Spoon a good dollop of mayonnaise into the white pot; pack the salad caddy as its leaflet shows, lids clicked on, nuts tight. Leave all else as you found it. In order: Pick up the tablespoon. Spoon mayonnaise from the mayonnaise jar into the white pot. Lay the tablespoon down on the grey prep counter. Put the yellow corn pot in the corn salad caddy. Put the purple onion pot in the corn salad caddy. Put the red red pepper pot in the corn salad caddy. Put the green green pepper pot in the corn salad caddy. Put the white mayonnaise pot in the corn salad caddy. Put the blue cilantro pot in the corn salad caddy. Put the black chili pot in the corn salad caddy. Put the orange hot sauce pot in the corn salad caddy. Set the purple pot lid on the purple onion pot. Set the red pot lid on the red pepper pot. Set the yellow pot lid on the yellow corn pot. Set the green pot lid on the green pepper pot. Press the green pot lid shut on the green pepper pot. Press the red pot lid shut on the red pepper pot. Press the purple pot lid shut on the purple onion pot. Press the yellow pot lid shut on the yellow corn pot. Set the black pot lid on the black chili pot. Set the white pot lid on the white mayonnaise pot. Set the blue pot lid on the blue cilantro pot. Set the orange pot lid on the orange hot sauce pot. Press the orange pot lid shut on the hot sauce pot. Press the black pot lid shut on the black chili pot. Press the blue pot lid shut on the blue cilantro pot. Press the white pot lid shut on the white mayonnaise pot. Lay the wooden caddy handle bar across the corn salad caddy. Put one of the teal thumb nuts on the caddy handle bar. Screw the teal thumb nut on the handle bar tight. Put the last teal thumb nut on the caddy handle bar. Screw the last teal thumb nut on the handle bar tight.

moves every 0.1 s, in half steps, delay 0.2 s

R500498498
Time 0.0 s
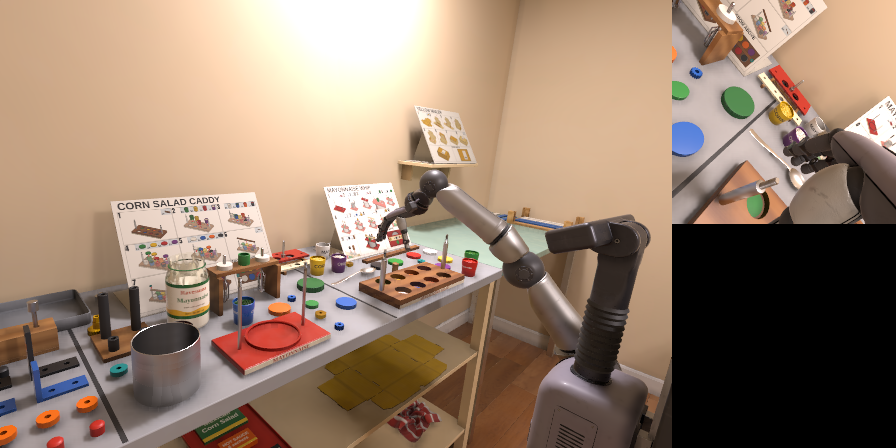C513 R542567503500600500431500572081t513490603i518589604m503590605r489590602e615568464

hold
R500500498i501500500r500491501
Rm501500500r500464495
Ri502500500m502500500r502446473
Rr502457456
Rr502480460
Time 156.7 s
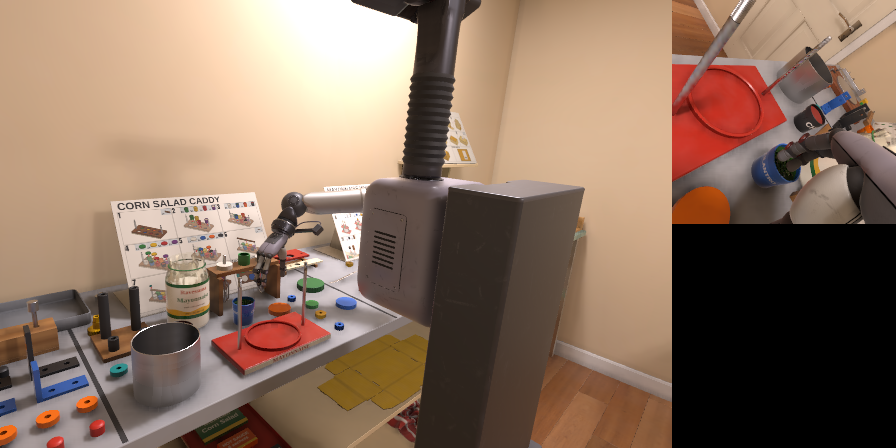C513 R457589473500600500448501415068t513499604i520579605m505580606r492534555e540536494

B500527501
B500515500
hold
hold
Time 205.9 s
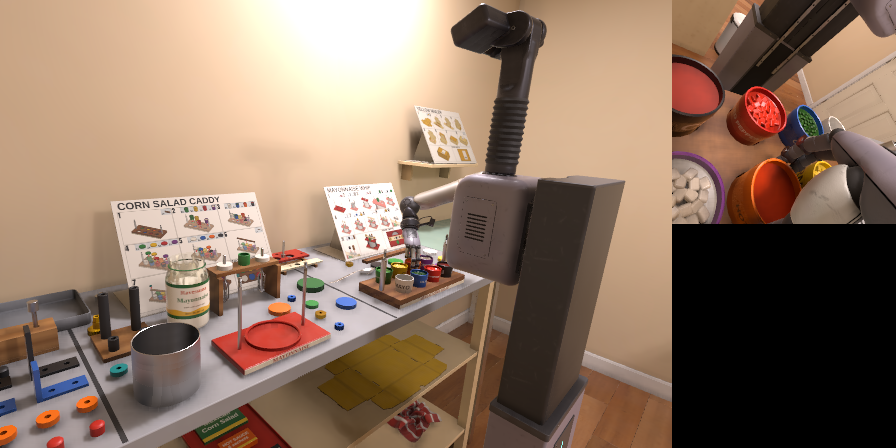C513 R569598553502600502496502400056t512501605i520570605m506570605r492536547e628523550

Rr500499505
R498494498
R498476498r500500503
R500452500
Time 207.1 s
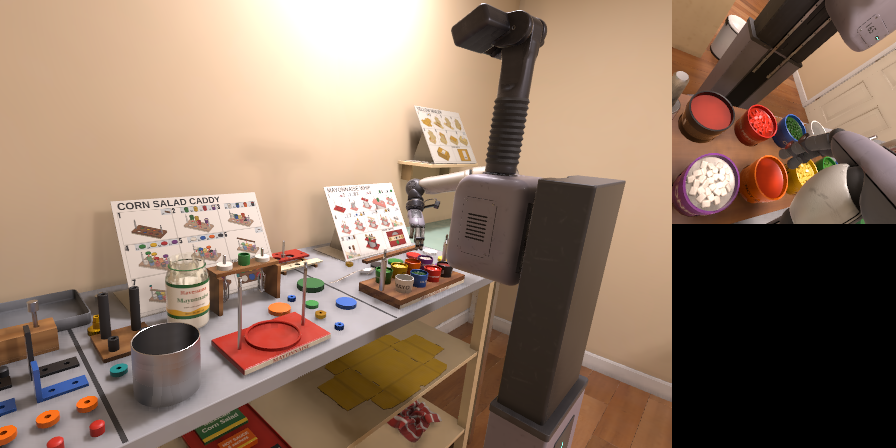C513 R576584570501600501491501400074t513496605i520582605m506582605r492534555e629521550

R596518584500518502500
R612520558500518502500
R620530534500520500500
R612540518500518500500
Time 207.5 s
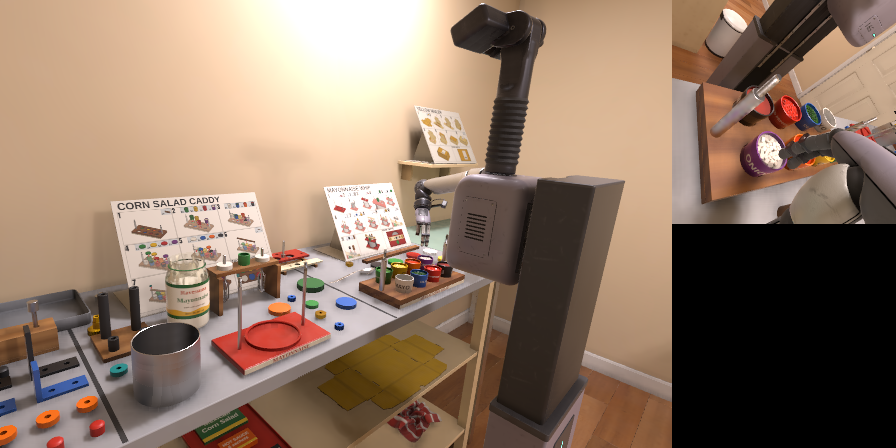C513 R590587587500600500481500402074t513496605i520582605m506582605r492534555e628524550

R580550508
R546550502
R518538500
hold
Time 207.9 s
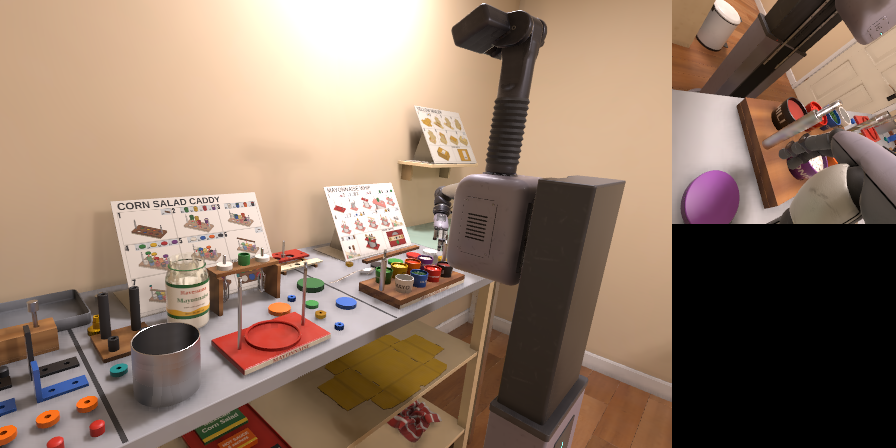C513 R605593590500600499473499404074t513496605i520582605m506582605r492534555e633527549

hold
hold
hold
R498516496502502500500
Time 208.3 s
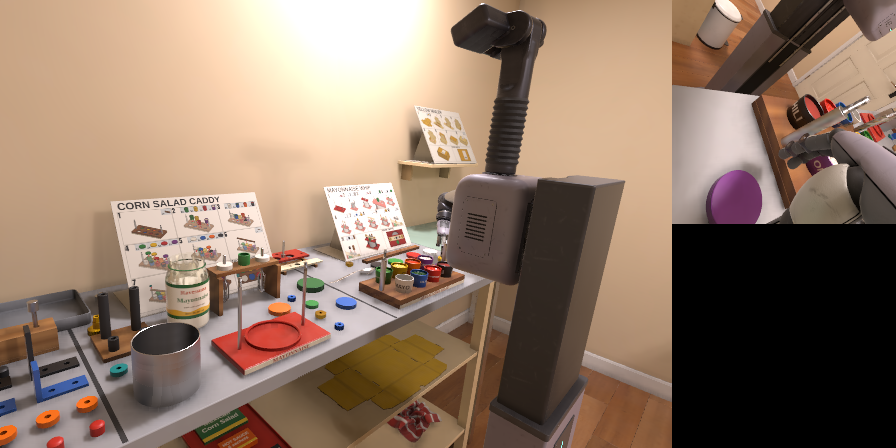C513 R606597590500600499473499404074t513496605i520582605m506582605r492534555e633528549

R498534494
R500552494
R500560494
R500556496
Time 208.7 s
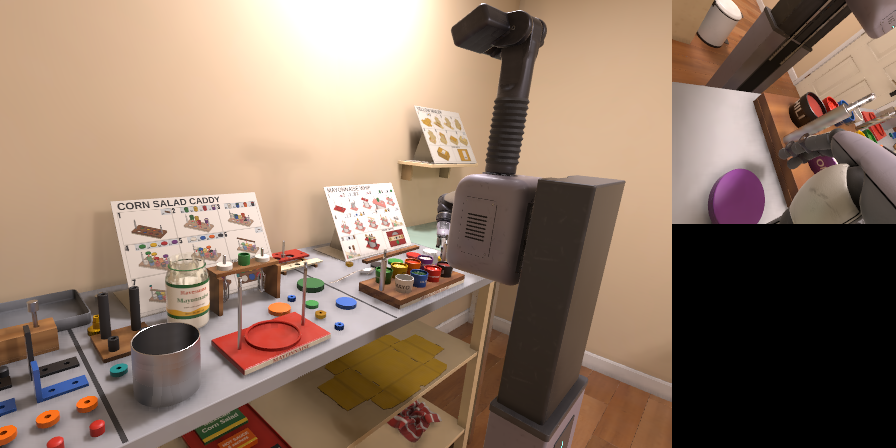C513 R606600590500600500472500404074t513496605i520582605m506582605r492534555e632529549

R500548496e486528502
R500530498
R500516498
hold
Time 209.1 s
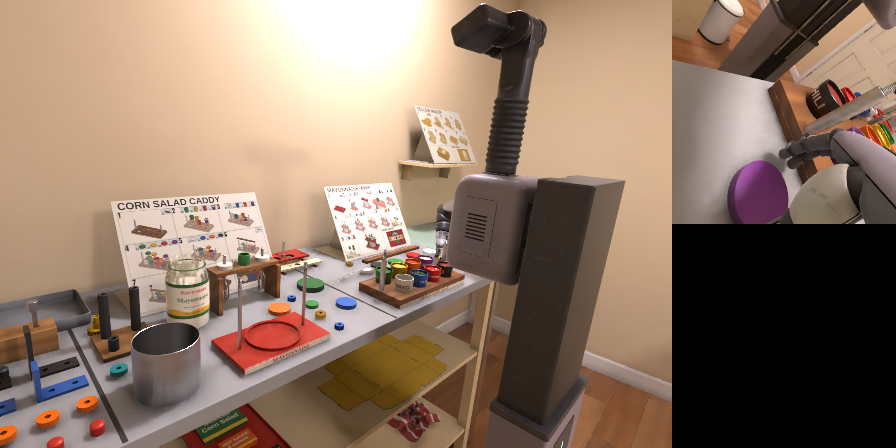C513 R606610589500600500472500404074t513496605i520582605m506582605r492534555e629534550

hold
hold
Rt500503500i500496500m500496500
Rt500504500i500495500m500495500
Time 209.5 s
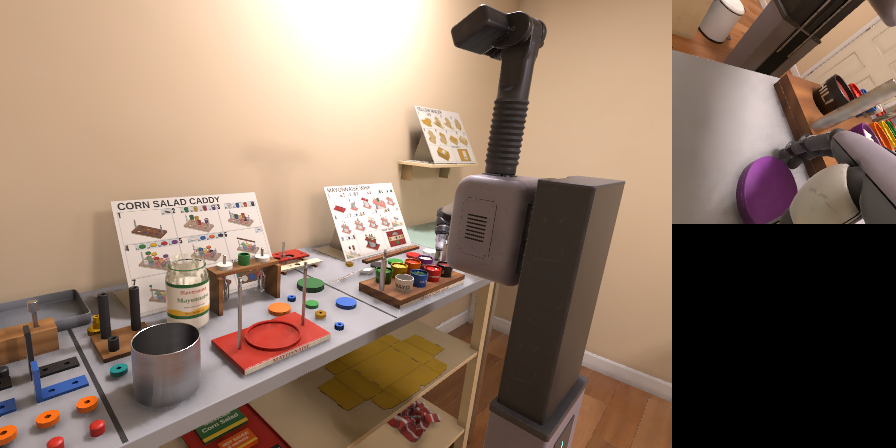C513 R606611589500600500472500404074t513496605i520582605m506582605r492534555e629534550

Ri500495500m500495500
Rt500503500i500495500m500495500
Rt500503500i500495500m500495500
Rt500503500i500495500m500495500
